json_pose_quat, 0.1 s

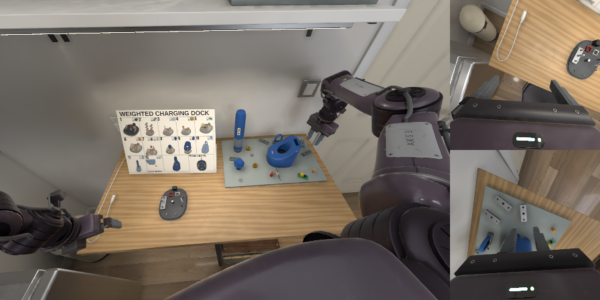R 470 -640 122, 0 1 -100, -99 -13 0, 35. L 412 267 136, 24 0 -97, 0 -100 0, 110. Base. Camera 127 -33 674, 61 -26 -75, -40 -92 0
{"right": {"position": [0.470, -0.640, 0.122], "rotation": [0.002, -0.753, 0.658, 0.003], "gripper": 0.035}, "left": {"position": [0.412, 0.267, 0.136], "rotation": [0.000, -0.992, 0.000, -0.123], "gripper": 0.110}, "base": [0.000, 0.000, 0.000]}

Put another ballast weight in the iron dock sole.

{"right": {"position": [0.474, -0.658, 0.077], "rotation": [-0.002, -0.746, 0.666, 0.001]}, "left": {"position": [0.413, 0.268, 0.136], "rotation": [-0.001, -0.992, 0.000, -0.123]}}
